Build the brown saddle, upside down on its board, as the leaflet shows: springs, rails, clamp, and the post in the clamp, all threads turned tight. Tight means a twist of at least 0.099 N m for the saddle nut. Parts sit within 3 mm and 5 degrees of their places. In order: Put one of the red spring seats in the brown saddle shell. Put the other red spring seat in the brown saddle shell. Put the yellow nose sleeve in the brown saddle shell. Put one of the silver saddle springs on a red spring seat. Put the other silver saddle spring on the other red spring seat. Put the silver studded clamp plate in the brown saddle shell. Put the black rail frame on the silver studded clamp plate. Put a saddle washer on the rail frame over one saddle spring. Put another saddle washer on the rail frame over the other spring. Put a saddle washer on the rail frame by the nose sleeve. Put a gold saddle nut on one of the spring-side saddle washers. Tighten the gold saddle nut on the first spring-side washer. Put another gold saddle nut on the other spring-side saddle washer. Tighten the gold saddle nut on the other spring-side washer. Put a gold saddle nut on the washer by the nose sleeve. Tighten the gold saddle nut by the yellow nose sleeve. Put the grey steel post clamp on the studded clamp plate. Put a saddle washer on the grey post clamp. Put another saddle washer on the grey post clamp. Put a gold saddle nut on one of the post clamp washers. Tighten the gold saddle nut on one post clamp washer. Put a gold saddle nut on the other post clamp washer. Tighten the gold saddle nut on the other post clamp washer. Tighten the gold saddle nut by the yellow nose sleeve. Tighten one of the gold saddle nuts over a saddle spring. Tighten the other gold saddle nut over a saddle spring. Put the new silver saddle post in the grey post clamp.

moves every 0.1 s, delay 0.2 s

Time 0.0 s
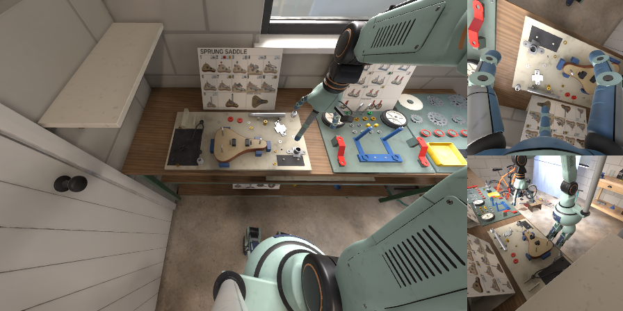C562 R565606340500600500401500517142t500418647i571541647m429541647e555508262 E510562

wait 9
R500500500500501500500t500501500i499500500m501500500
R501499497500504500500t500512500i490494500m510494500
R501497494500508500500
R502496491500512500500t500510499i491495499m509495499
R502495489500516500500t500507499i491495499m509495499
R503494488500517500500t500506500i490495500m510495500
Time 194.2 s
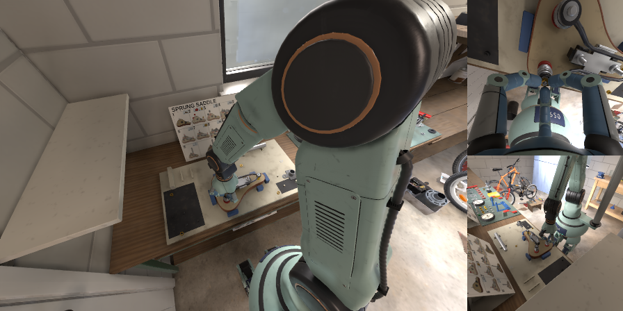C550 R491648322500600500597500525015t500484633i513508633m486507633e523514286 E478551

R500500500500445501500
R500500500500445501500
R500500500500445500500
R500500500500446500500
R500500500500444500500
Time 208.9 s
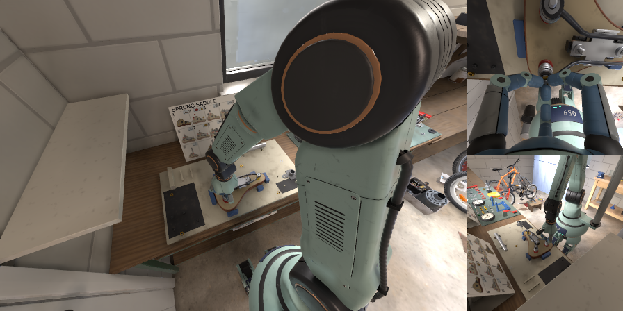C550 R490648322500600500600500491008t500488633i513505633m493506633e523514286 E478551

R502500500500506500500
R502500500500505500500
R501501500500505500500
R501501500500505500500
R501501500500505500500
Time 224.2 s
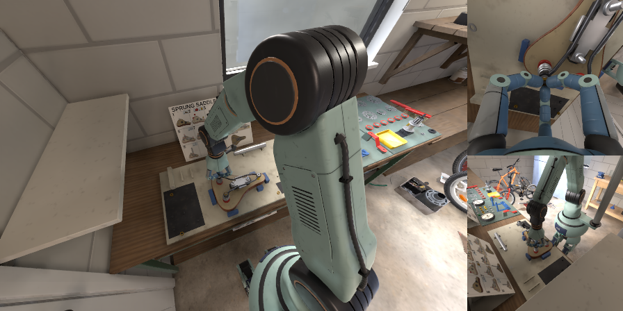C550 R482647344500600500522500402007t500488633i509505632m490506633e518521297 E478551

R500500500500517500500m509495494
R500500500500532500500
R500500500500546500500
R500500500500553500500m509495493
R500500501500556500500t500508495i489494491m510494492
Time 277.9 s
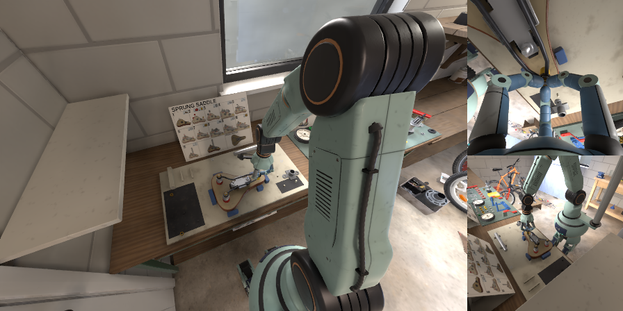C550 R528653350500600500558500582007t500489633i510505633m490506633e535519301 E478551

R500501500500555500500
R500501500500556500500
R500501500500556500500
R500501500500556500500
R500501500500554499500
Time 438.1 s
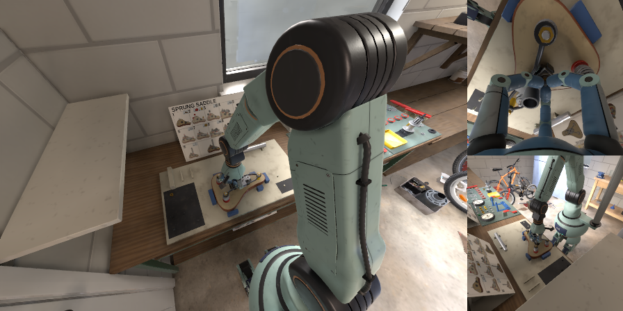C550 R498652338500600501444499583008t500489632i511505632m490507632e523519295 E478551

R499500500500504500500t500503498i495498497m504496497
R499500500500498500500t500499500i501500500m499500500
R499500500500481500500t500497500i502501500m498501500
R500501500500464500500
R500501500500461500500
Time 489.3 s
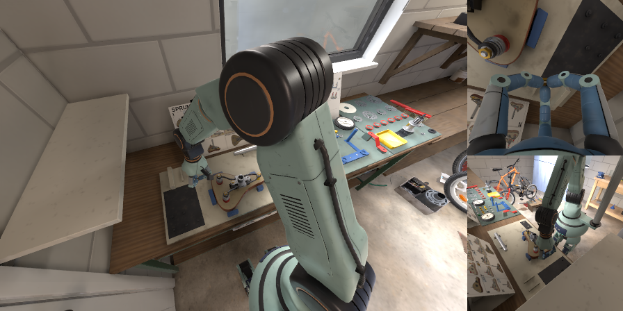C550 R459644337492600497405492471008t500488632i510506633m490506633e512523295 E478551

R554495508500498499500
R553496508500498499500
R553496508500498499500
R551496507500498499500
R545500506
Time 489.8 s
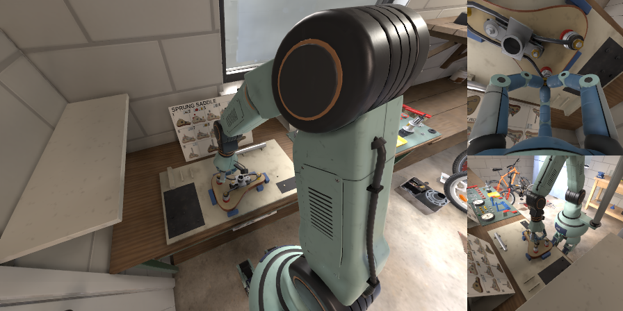C550 R492642342492600497406491467007t500488632i510506633m490506633e526516292 E478551

R539505506500499499500
R524512504
R510516501
R502511501
Rt500502498i498499499
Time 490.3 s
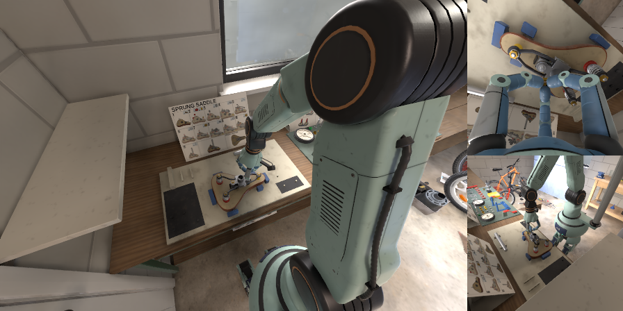C550 R514644344492600497407491464007t500488632i510506633m490506633e533515293 E478551

R500500500
hold
hold
R500502500
R500505499
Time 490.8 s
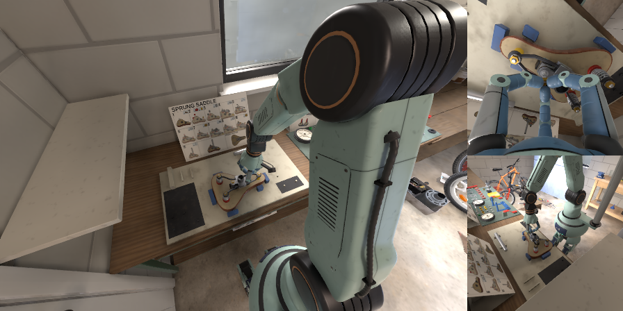C550 R514646345493600497407492464008t500488632i510506633m490506633e533516295 E478551

R500506499
R500505499
R501505499
R501506499
R500506500
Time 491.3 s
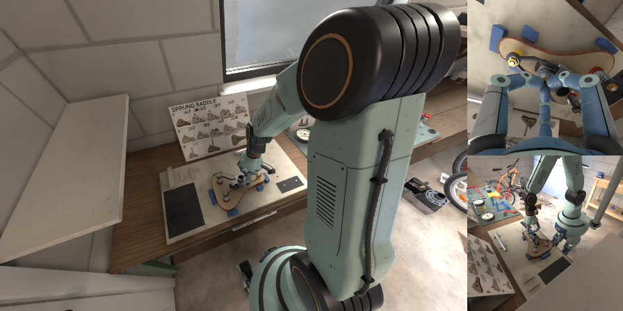C550 R514648344493600497407492464008t500488632i510506633m490506633e532517296 E478551

R500506500
R500505500m503499498
R500500500
hold
Ri498499499
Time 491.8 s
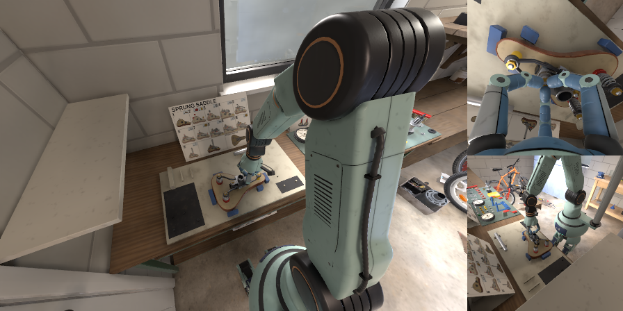C550 R515651344493600497407492464008t500488631i511506632m490506632e532518298 E478551

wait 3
R500500499
R500500499500504498500t500504498i495498497m505497497
R499500499500510497500t500505497i494497496m506496496
R499500499501514496500i493496496m507495495
R500500499502516496500t500506496i493496495m508495494
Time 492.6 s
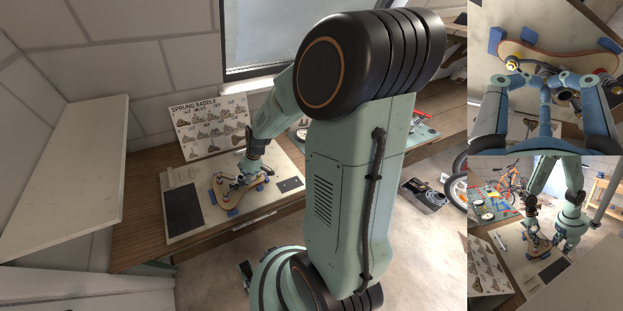C550 R515651344494600497405494469008t500488632i510506632m490506632e532518297 E478551

R500500499501514496500m508495495
R500500499501511497500
R500500499501507498500
hold
hold
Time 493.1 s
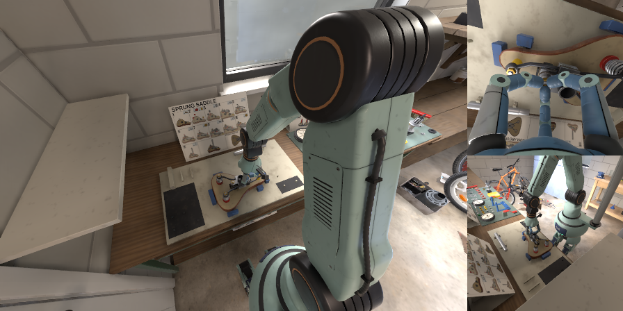C550 R515650344500600500400500491007t500488632i510506632m490506633e530518296 E478551

R500501500t500505497i495497497m506497496
R500501500500496500500t500502499i498499499m502499499
R500501500500479500500t500499500i501501500m499501500
R500501500499462500500t500497500i502501500m498501500
R500501500499461500500
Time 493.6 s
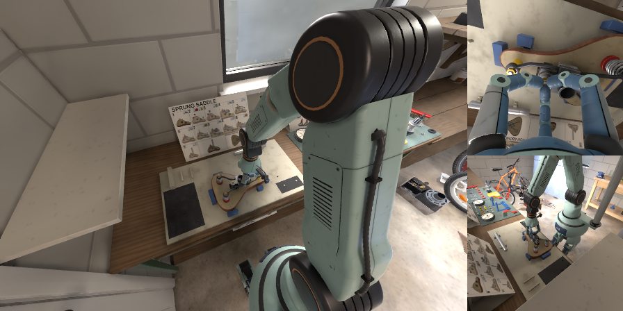C550 R515650344501600500401501487008t500488632i510506633m490506633e530518297 E478551

R500500500500468501500t500504500i496497500m501500500
R500500500500482501500i496497500m501500500
R500500500500497500500t500502500i498499500m501500500
R500501500500520499500t500503497i496497496m505497497
R499501500500538500500
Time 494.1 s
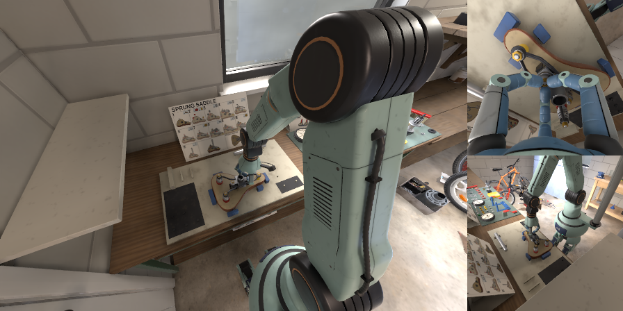C550 R515650344500600500421500439009t500488633i510506634m488507633e530518297 E478551

R500501500500540500500m505496496
R500501500500533500500m503497497
R500501500500518500500t500501500i499500500m501499500
R500500500500503500500t500498501i501501501m498501501
R500500500500480500500i502502501
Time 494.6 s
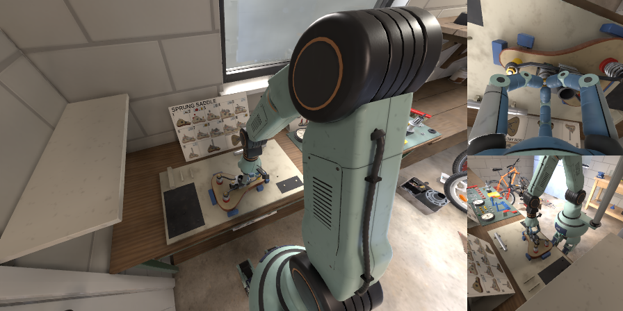C550 R514651344500600500400500491008t500488632i510505632m490507632e530518297 E478551

R500501500500462500500m498502500
R500501500500460500500i502501500m499501500
R500500500500469500500t500505500i495498500m504497500
R500500500500483500500i495498500m504497500
R500500500500498500500t500500499i495498500m504497500
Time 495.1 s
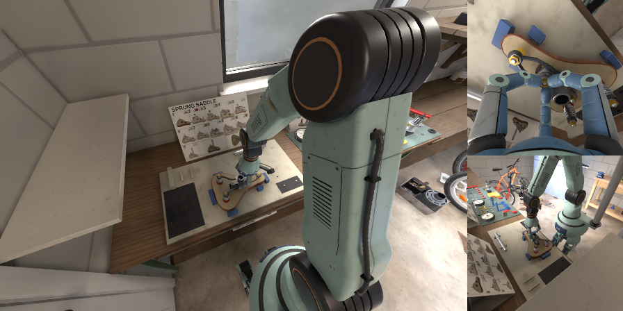C550 R515651344500600500416500446012t500486633i512506633m488508632e530518297 E478551

R500501500500520500500t500504496i495497495m505496495
R500501500500538500500
R500501500500541500500
R500501500500532500500t500503498i496498497m504497497
R500501500500518500500t500501500i498499500m501499500
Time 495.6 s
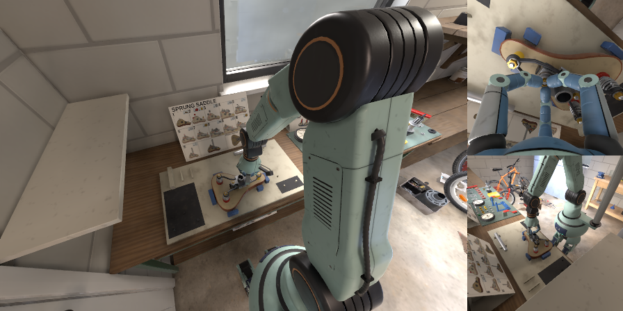C550 R515651344500600500404500471009t500487633i510506633m489507633e530518297 E478551

R500500500500503500500t500499501i501500501m499500501
R500501500500481500500t500497500i502501500m498501500
R500501500500462500500m498501500
R500501500500460500500i501501500
R500500500500469500500t500505500i495498500m504497500
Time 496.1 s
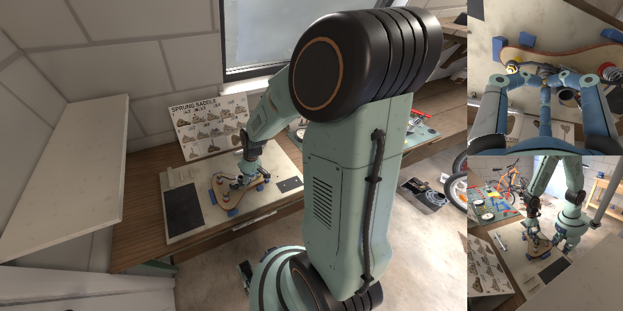C550 R515651344500600500402500481011t500486633i511506633m488508633e530518297 E478551

R500500500500482500500
R500500500500498500500t500505500
R500500500500520500500t500502498i497498497m503498497
R500500500500538500500t500503497i494497495m505496495
R500501500500540500500
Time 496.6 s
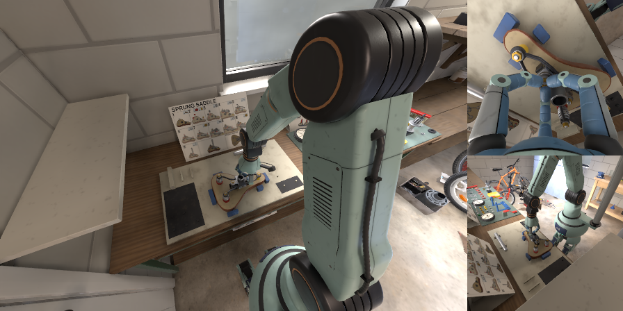C550 R515651344500600500418500443008t500488634i510506634m489507634e530518297 E478551

R500501500500532500500i496498497m504498497
R500501500500518500500t500501500i499499500m501500500
R500501500500503500500t500499501i501500501m499501501
R500501500500480500500t500497501i503501501m498502501
R500501500500462500500t500497500
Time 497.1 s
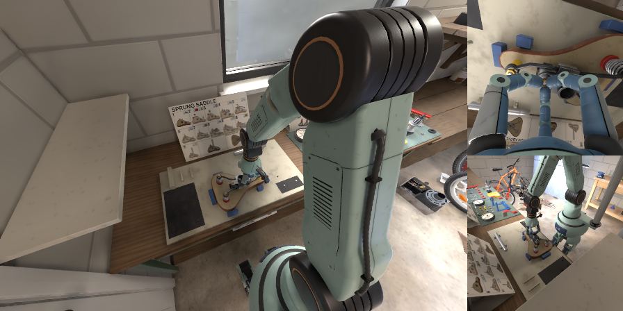C550 R515651344500600500400500492008t500488632i509506633m489506633e530518297 E478551

R500501500500461500500
R500500500500469500500t500506500i494497499m505497499
R500500500500482500500t500505500i494497499
R500500500500497500500t500501500i498499499m505496499
R500501500500520500500t500504496i494496494m505496495
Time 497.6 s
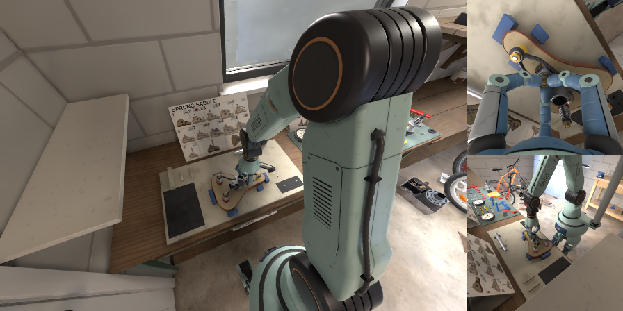C550 R515651344500600500418500443011t500486633i511506634m488508634e530518297 E478551

R500501500500539500500
R500501500500541500500i494497496
R500501500500532500500t500503498i496498497m504497497
R500500500500518500500t500501499i498499499m502499499
R500501500500503500500t500499500i501501500m499500500
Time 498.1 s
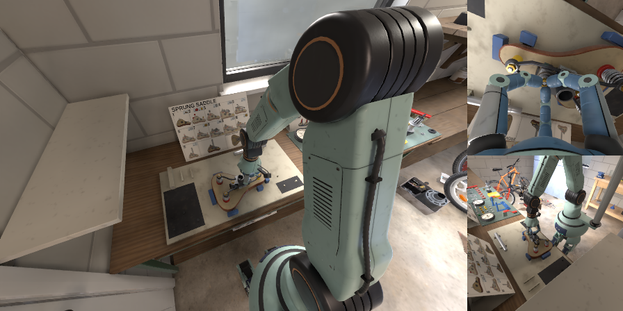C550 R514651344500600500401500483009t500487633i510505633m489507633e530518297 E478551

R500501500500480500500t500497500i502502500m498501500
R501501500500462500500m498501501
R500500500500461500500
R500500500500469500500t500505500i495497500m504496500
R500500501500482500500m505496499
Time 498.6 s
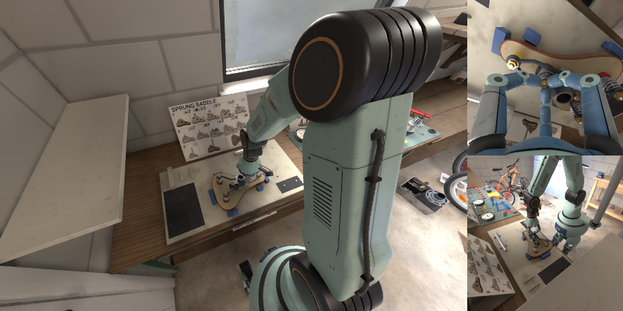C550 R515651344500600500407500464013t500485633i511507633m488508633e530518297 E478551

R500500500500498500500t500505500m505496499
R500500500500520500500t500502498i496498496m504497496
R500501500500538500500t500503497i494497495m506497495
R500501500500539500500i495497495
R500501500500532500500t500502498i496498497m504498497
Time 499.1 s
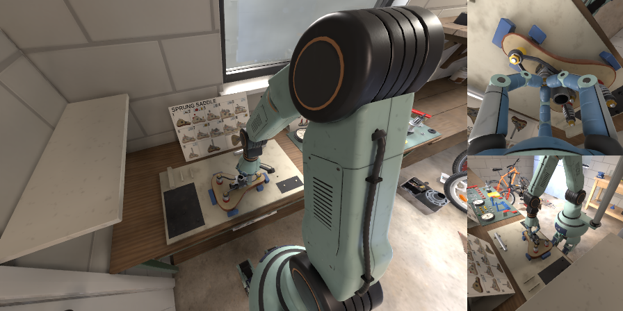C550 R515651344500600500410500456008t500487633i509506634m489506634e530518297 E478551

R500501500500518500500t500501500i499499500m501499500
R500501500500503500500t500499501i501500501m499501501
R500501500500481500500t500497501i503501501m497502501
R500501500499462500500
R500501500500460500500
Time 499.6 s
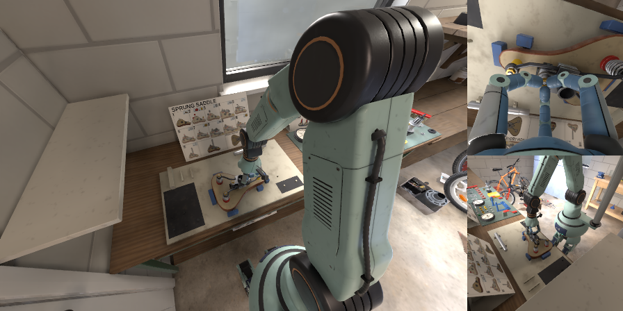C550 R514651344500600500401500488008t500487633i509506633m489506633e530518297 E478551

R500500500500469500500t500506500i494497499m506497499
R500499500500483500500i494497499
R500500500500497500500t500501499i497498499
R500501500500520500500t500503496i495497495m505497495
R500501500500538500500t500504496i494496494m506496494
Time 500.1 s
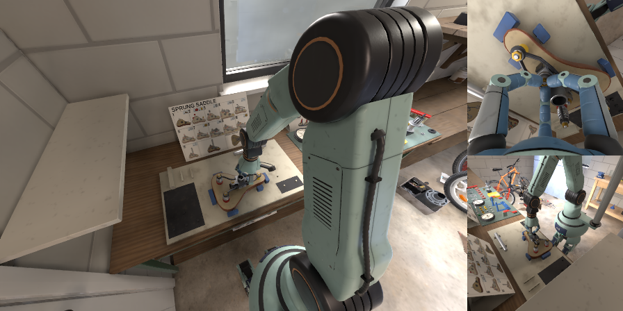C550 R514651344500600500421500439009t500487635i510506635m489507635e530518297 E478551

R501501500500540500500m505496495
R501501500500532500500t500505497
R500501500500519500500t500505497i493497495m505494495
R500501500
Rt500505497i492497495m507494495
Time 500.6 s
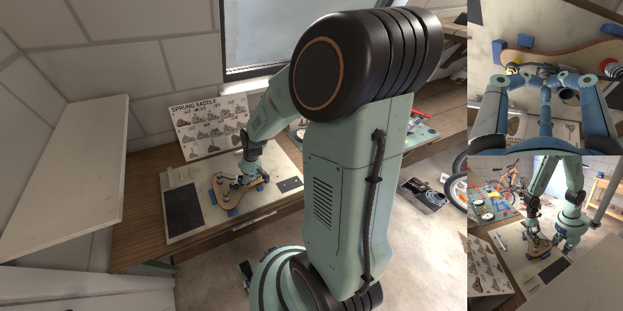C550 R515651344500600500400500491007t500488632i510505633m490507633e530518297 E478551

Rt500506496i491496494m508494494
hold
Rt500503498i495498497m504497497
Rt500499500i501500500m499500500
R500501501500487500500t500497500i502501500m498501500
R500501501500468500500
R501500500500461500500t500499500
R501500500500464500500t500501500i500501500m501499500
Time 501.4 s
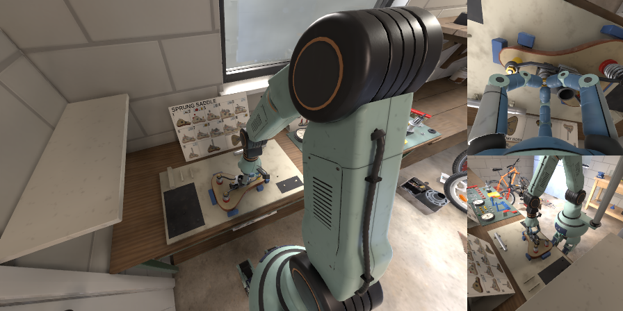C550 R514651344500600500402500479010t500486632i510505632m489507633e530518297 E478551

R500500500500477500500t500505500m504497500
R499500500500491500500
R500500500500510500500t500502500m500501500
R500501500500532500500t500503497i495497497m505497496
R500501499500541499500
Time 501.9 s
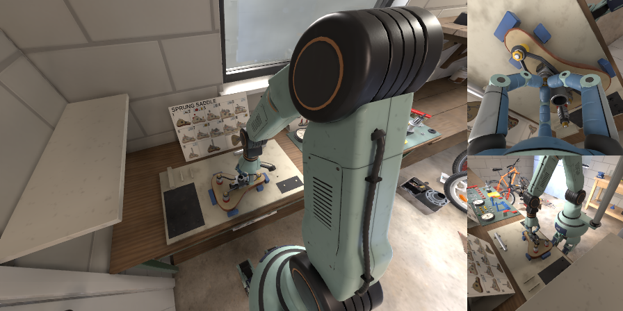C550 R515651344500600500421500439009t500487633i511507633m489506634e530518297 E478551

R500501499500536499500t500503498i494497497
R500501500500524500500t500502500i498499499m502498499
Rt500500501i501501500m499500500
R500501500500489500500t500498500i503502500m498501500
R500501500500467500500
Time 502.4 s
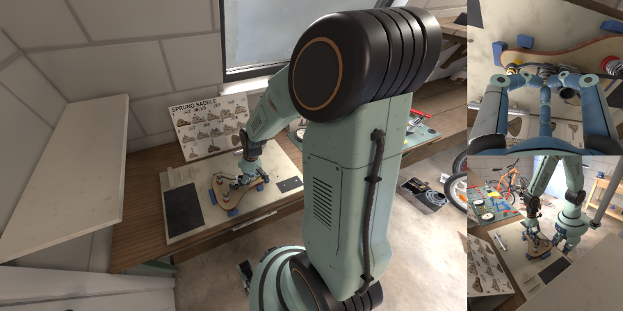C550 R515651344500600500400500493008t500488632i510505632m490506632e530518297 E478551

R500500500500460500500t500498500
R500500500500465500500t500501500i499500500m501499500
R500500500500477500500t500505500i496498500m504497500
R500500500500490500500
R500500500500511500500t500499500i496498500m499500500
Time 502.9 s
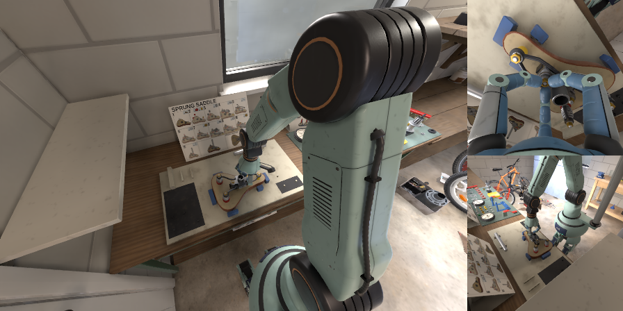C550 R515651344501600500418501442011t500487632i512507632m489507632e530518297 E478551

R500501499500533500500t500503497i496498497m504497496
R500501500500541500500t500504497i495498496m505497496
R500501500500536500500t500504498i496499497
R500501500500523500500t500501499i498499499m502498499
R500501500500509500500t500499500i500500501m499500500
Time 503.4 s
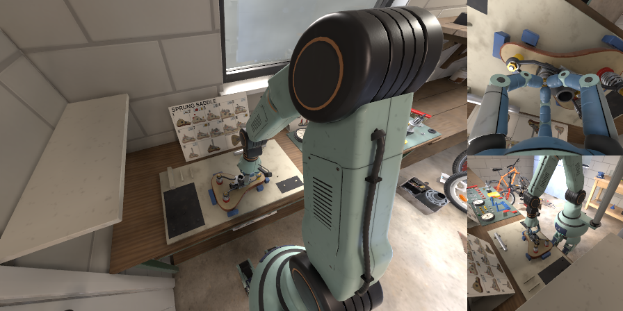C550 R515651344500600500402500479009t500488633i511505632m490507632e530518297 E478551

R500501500500490500500t500497501i502501501m497501501
R500501500500468500500t500497501
R500500500500460500500t500498500
R500500500500464500500t500502500i498500500m501499500
R500500500500477500500t500506500i495498500m505497500
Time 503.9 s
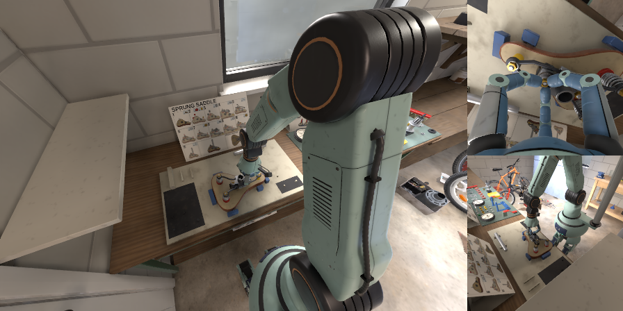C550 R515651344500600500407501463012t500486633i512506633m488508633e530518297 E478551

R500500500500490500500
R500500500500510500500t500501499i499499499m501499499
R499501500500533500500t500503496i495496495m505497495
R499501500500541500500
R500501500500537500500i495498496
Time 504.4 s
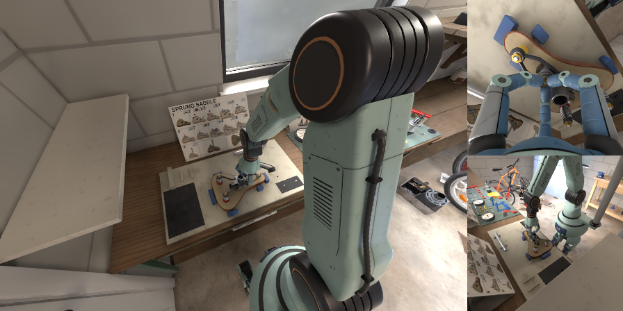C550 R515651344500600500414501450009t500488634i511506634m489507634e530518297 E478551

R500501500500524500500t500502499i497500498m502498498
R500501500499510500500t500500501i500501501m499500501
R500500500499489500500t500497501i502502501m497501501
R500501500500467500500
R500501500500459500500
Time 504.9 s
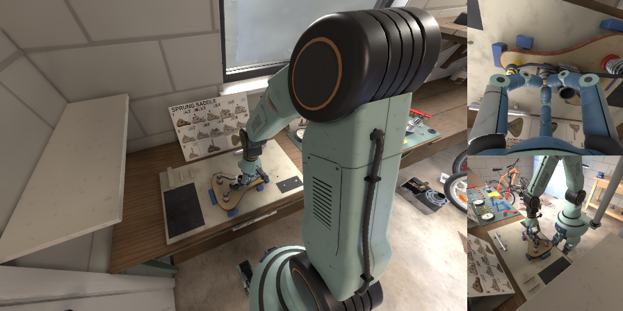C550 R515651344500600500400500491009t500487633i511505633m490508633e530518297 E478551

R500500500500465500500t500502499i499500499m501498499
R500500500500477501500t500506499i494498499m505496499
R500500500
R500500500500511500500t500500499i497499500m505497500
R500500500500532499500t500503497i496497496m504497496
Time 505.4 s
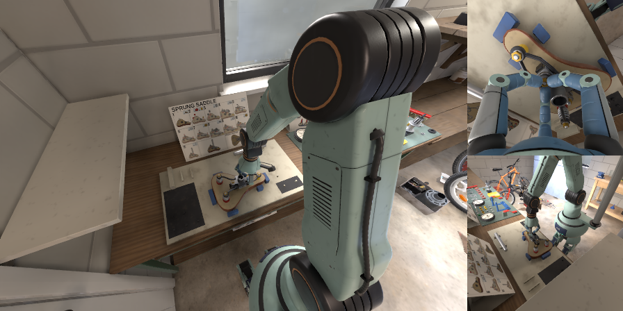C550 R515651344500600500421500439009t500487633i511506633m489507633e530518297 E478551

R500501500500541499500i495497495m505497495
R500501500500536500500
R500501500500524500500t500502500i498499499m502499499
R500501500500509500500t500499500i501500501m500500501
R500501500500490500500t500497500i503501501m498501501
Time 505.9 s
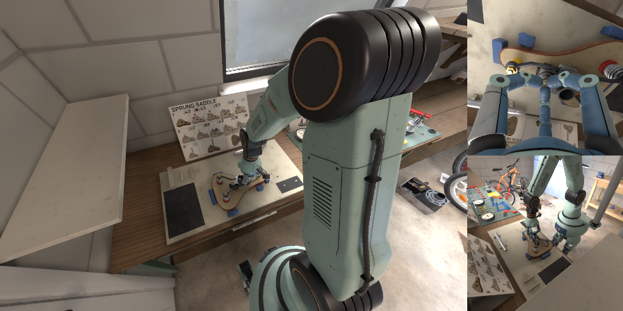C550 R515651344500600500401500485008t500487632i510506633m489506633e530518297 E478551

R500501500500468500500
R500500500500460500500t500499500
R500500500500464500500t500501500i498499499m502499499
R500500500500477500500t500505500i494497499m506497499
R500500500500491500500
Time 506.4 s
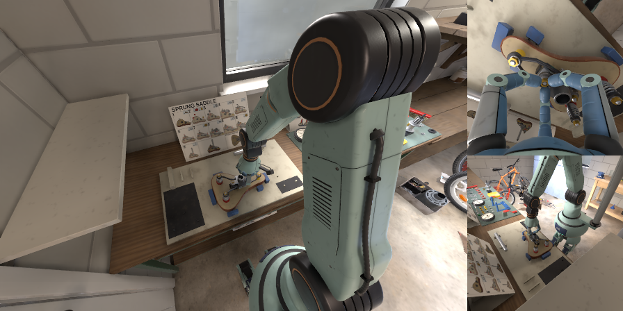C550 R515651344501600500413500451013t500485632i512507634m487507634e530518297 E478551

R500500500500511500500t500500499i499499499m502499499
R500501500500533500500t500503497i495497495m506497495
R500501500500540500500
R501501500500536500500m505497496
R501501500500524500500t500501500i498499499m502498499
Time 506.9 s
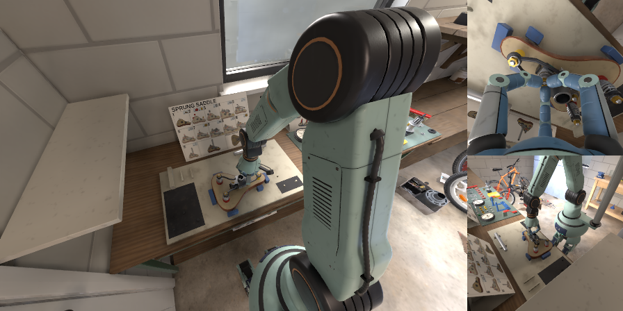C550 R515651344500600500406500466008t500487632i510505633m490506633e530518297 E478551

Rt500499500i500500501m499500501
R501501500500489500500t500497500i502502501m497501501
R501501500500467500500
R500501500500459500500t500499500
R500500500500464500500t500501501i499499500m501499499
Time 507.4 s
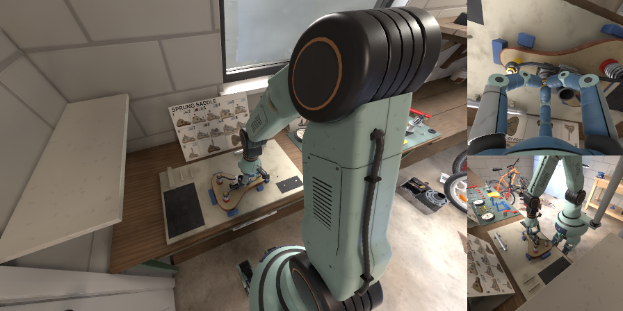C550 R515651344500600500402500480010t500486632i511506633m489507633e530518297 E478551

R500500500500476500500t500505501i495497500
hold
R500500500500511500500t500503500i500500499
R500501500500533500500t500503497i495496495m506497496
R499501500500541500500
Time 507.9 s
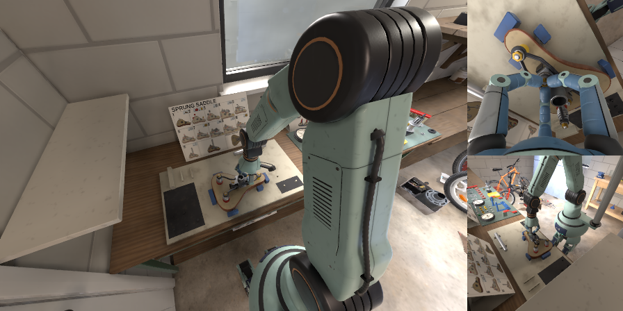C550 R515651344500600500420500440009t500487634i510506634m488507633e530518297 E478551

R499501500500537500500t500504497i493496496m506496497
R500501500500525500500m505495497
Rt500505497i492498496m505495497
Rt500505497i491498495m506494496
hold
